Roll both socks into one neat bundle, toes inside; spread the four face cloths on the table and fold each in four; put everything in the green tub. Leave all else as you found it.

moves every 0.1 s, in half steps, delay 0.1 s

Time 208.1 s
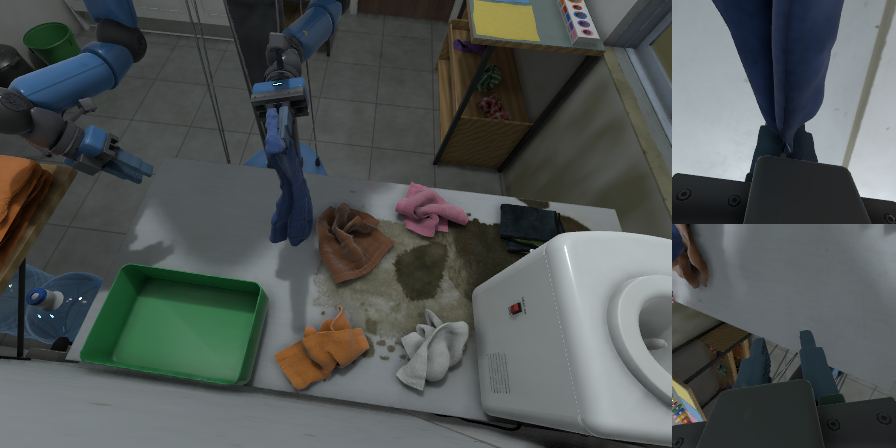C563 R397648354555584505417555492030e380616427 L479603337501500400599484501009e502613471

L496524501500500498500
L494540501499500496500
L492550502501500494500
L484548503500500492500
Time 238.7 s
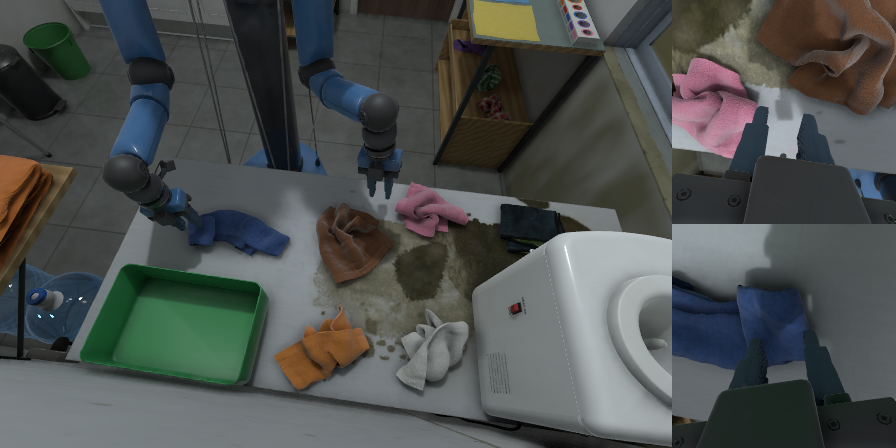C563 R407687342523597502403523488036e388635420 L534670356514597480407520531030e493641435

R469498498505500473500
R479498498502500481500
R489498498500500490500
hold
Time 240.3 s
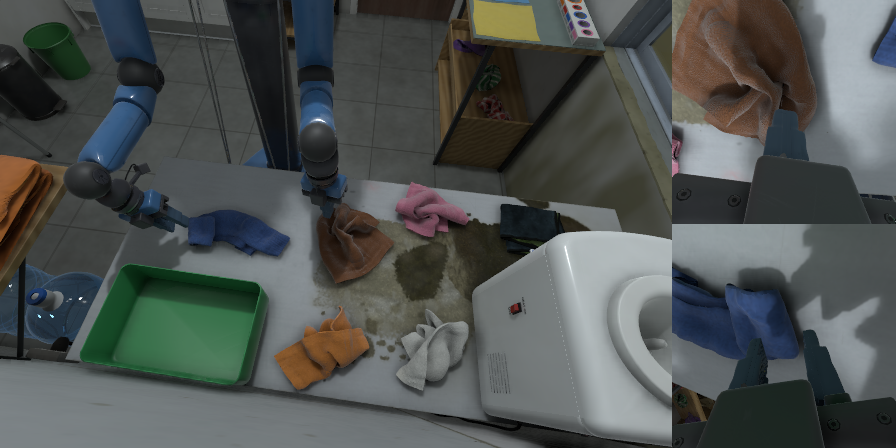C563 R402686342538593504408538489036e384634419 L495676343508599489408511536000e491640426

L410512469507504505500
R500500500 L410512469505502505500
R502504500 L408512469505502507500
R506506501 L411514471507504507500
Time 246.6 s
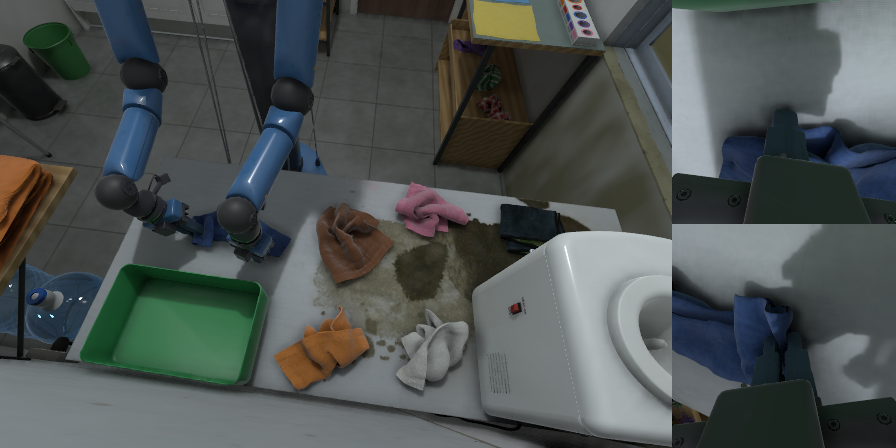C563 R410696342537593505409538486009e386634418 L455698323500600499409500541000e479632399

L516502497
L510502498
hold
hold
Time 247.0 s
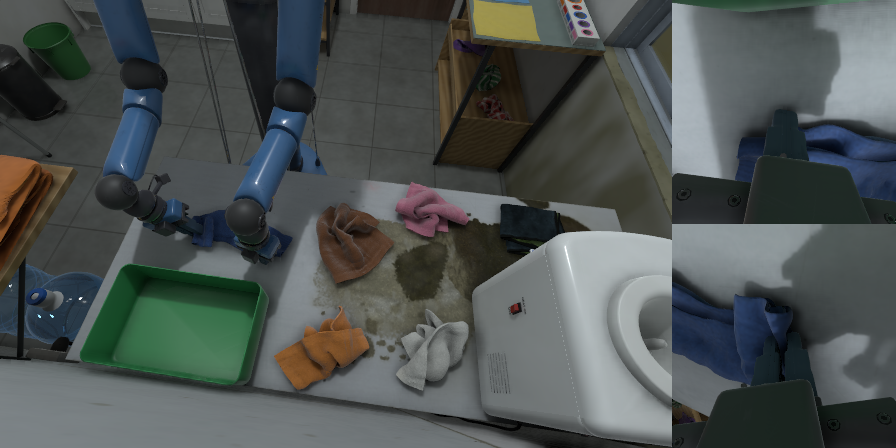C563 R410696342537593505409538486009e386634418 L459698322500600499409500541000e480632399

hold
L500498498
L499490494
L505476493
L511462496
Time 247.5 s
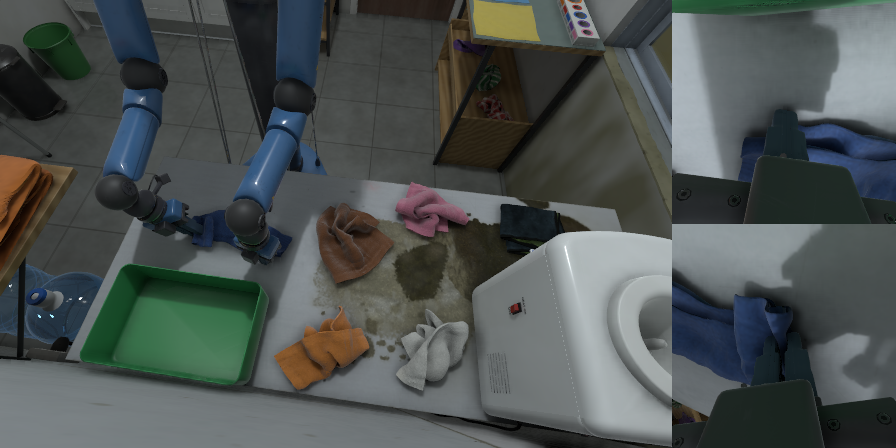C563 R410696342537593505408538486009e386634418 L459697321500600499409501541000e480632398

L521444502
L532432508
L548438517
L562452526
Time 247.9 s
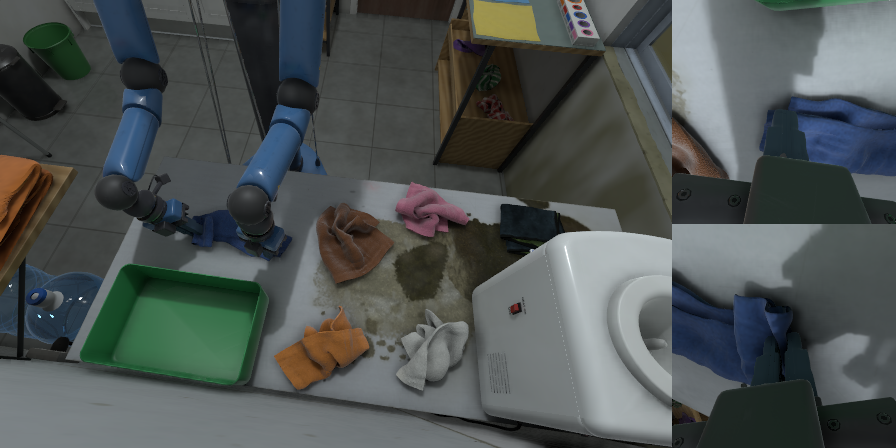C563 R410696342538593505409538486009e386634418 L466683323500600499409501541000e483633401

L574466534497498496500
L583476539493496493500
L588484544493496493500
L588488544493496493500
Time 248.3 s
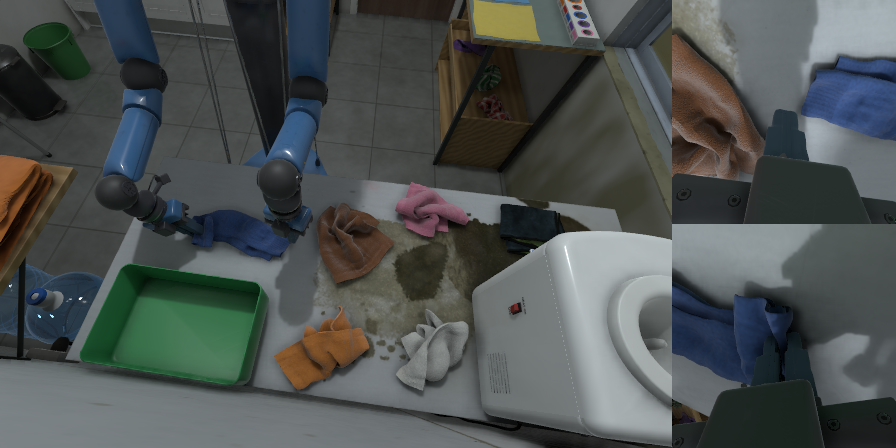C563 R410696342537593506409538486009e386634418 L481677330503600495408504540000e488636408

L588490544493496493500
L588492544493496493500
L586492544493496493500
L588490544493496493500
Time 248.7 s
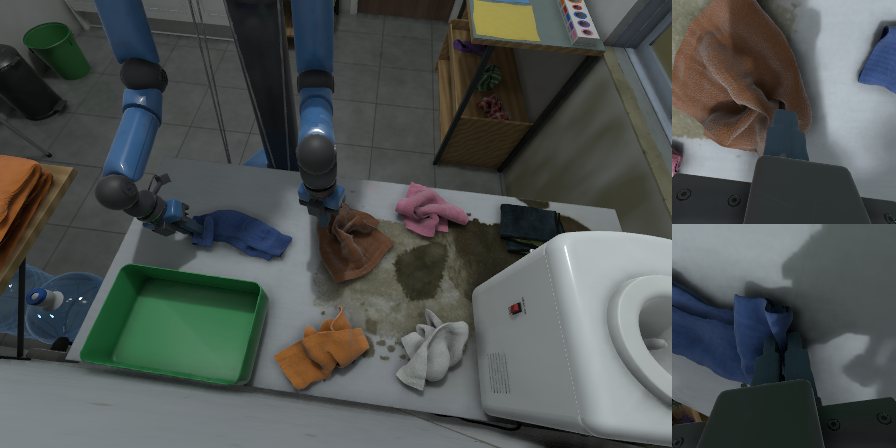C563 R410696342537593505409538486009e386634418 L501675339507599489408510537000e492640420

L588490544493496495500
L588490544493496495500
L588490544493498493500
L583490541493498493500
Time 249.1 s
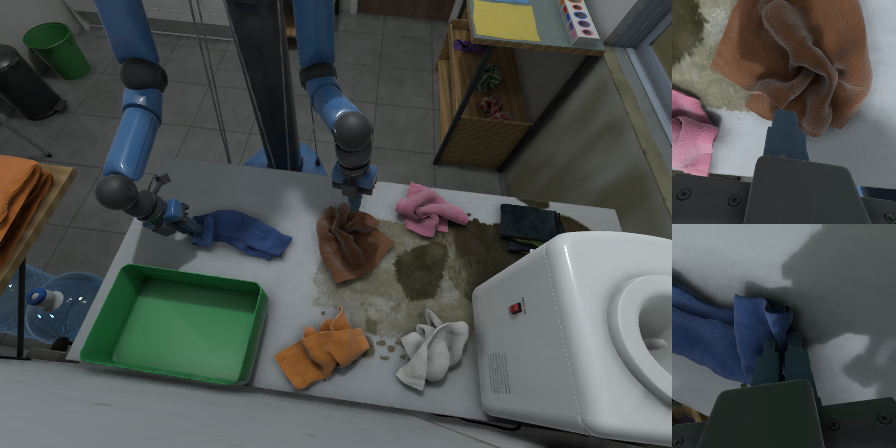C563 R410696342537593505409538486009e386634418 L520673349511598484407516533000e493641430

L568492533495496495500
L550494525497498496500
L527498513497498496500
hold
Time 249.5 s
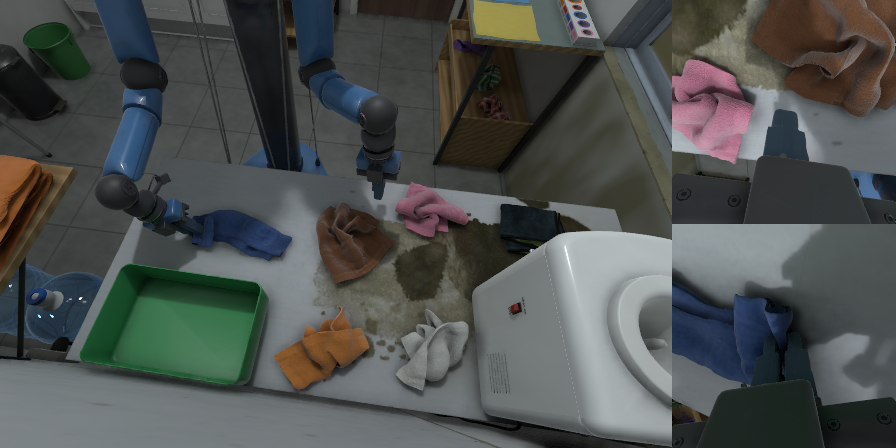C563 R410696342537593505408538486009e386634418 L534671356514597480407519531000e493641435

hold
hold
hold
R498502500 B500501500
R496502501 B500502500
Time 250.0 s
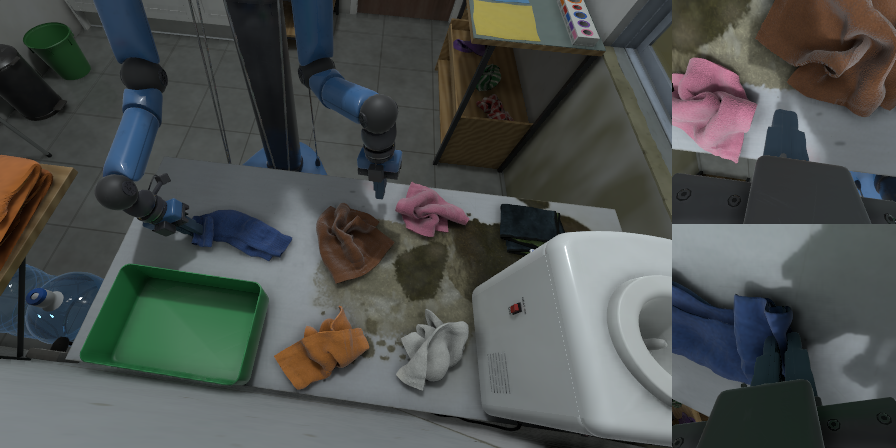C563 R410696342538593505409538486009e386634418 L534671356515597480407520531000e493641435

R494502501 B500503500
R492502502 B500504500
R490502502 B500505500
R488502500 B500506500
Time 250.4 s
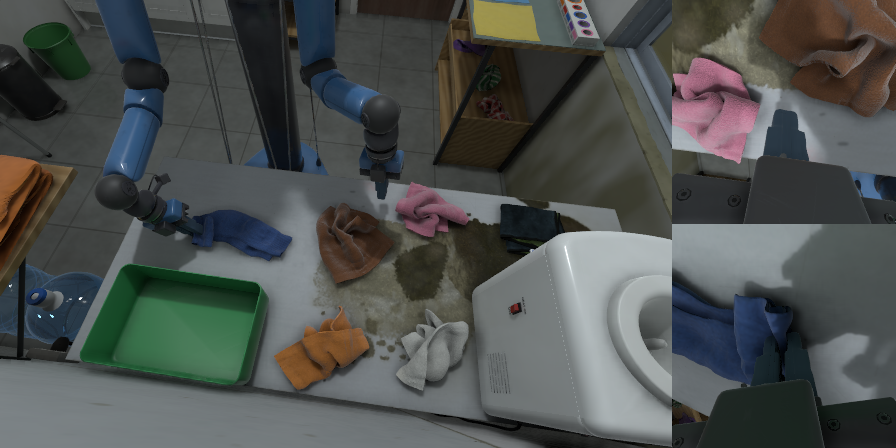C563 R410696342538593505409538486009e387634418 L535671355515597480407520531000e494641435

R486502501 B500507500
R484500501 B500508500
R482500503 B500509500
R480502504 B500510500
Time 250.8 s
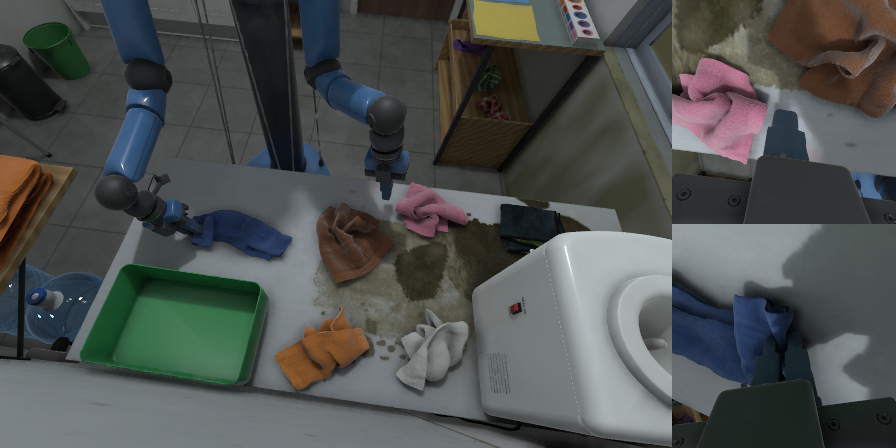C563 R410696342538593506409538486009e389634418 L538671355515597480407520531000e497641435

R478502502 B500511500
R476500503 B500512500
R476500505 B500513500
R474502505 B500513500
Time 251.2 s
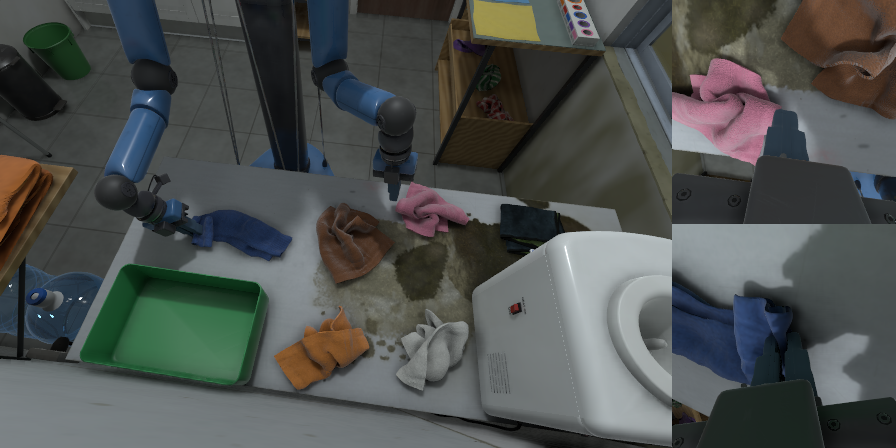C563 R410696342538593505409538486009e392634418 L543671354515597480407520531000e501641434

R472502503 B500514500
R472500503 B500514500
R471500506 B500515500
R471502506 B500516500
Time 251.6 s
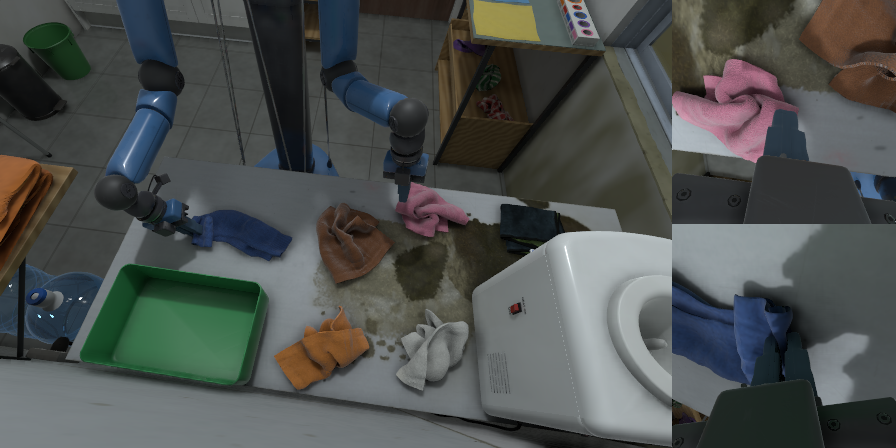C563 R410696342538593505409538486009e396635418 L549671353514597480407520531000e507641433

R468502504 B500516500
R468500504 B500516500
R468500504 B500517500
R468502504 B500517499
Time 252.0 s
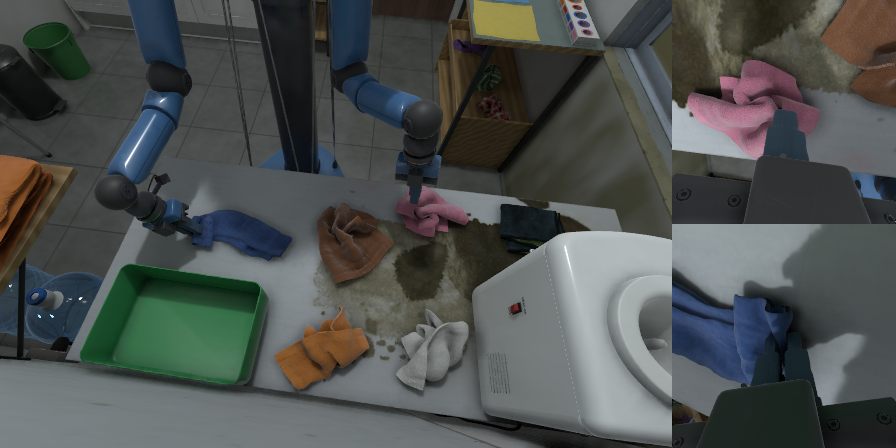C563 R410696342538593505409538486009e401635417 L557671352514597480407520531000e514641432

R468502504 B500517499
R469500506 B500517500
R467500507 B500517500
R468502504 B500516500
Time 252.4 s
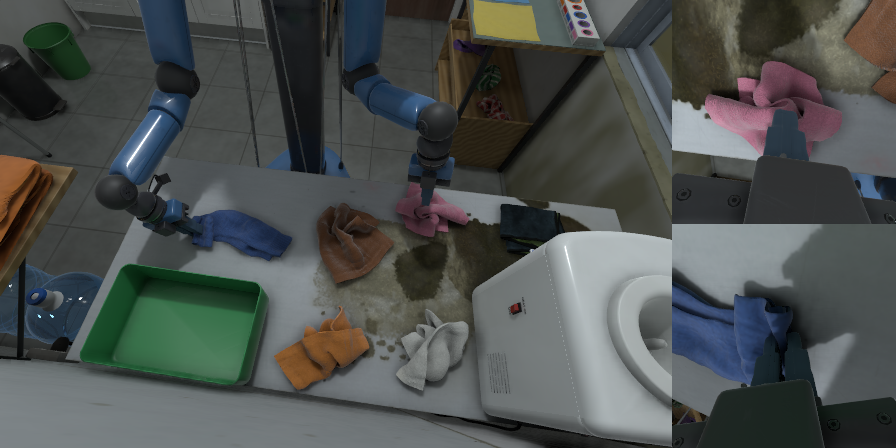C563 R411696342538593505409538486009e407634416 L564671351514597480407520531000e522641431

R466502505 B500516500
R469500506 B500516500
R468500504 B500516500
R470502504 B500516500
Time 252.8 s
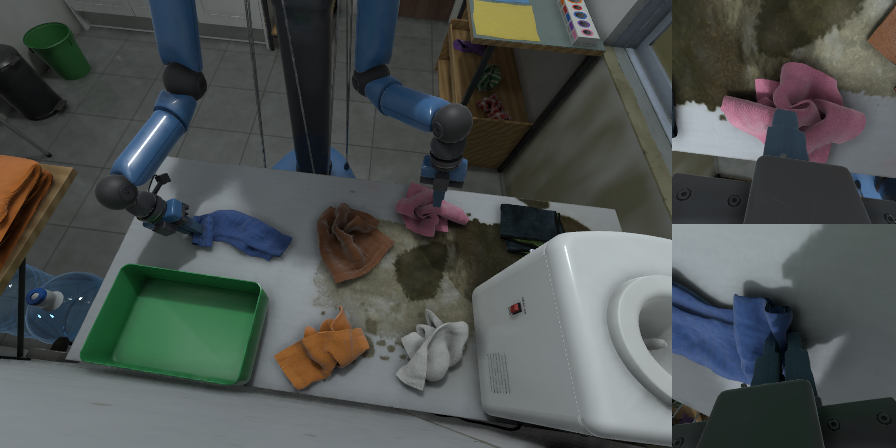C563 R411696342538592505409538486009e411634415 L571671350514597480407520531000e529641429

R470502504 B500515500
R472500503 B500514500
R474500505 B500514500
R474502505 B500514500
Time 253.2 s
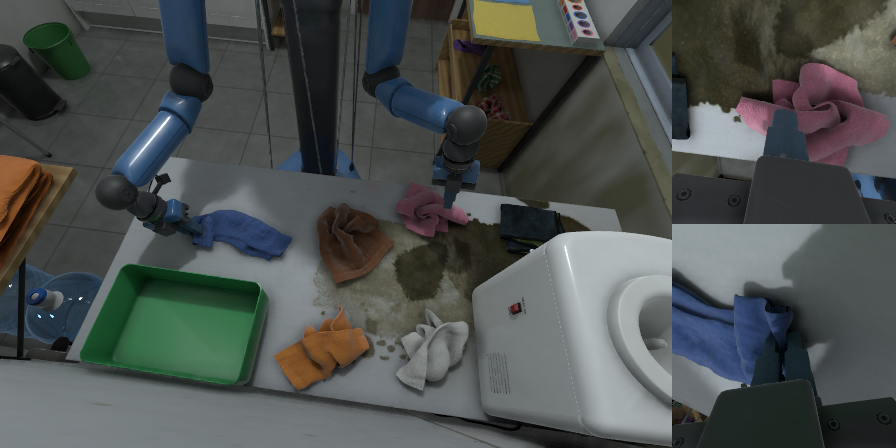C563 R411696342537593505408538486009e416634413 L578671349514597480407520531000e535641428

R476502503 B500512500
R478500502 B500511500
R480500504 B500511500
R480502504 B500510500
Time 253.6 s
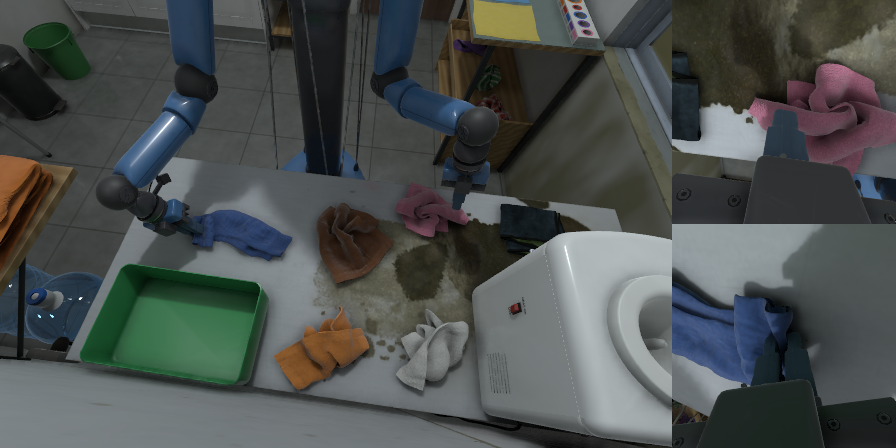C563 R411696342537593505408538486009e419633412 L583671348514597480407520531000e541641428

R482502502 B500509500
R484500501 B500508500
R486500503 B500507500
R488502502 B500506500
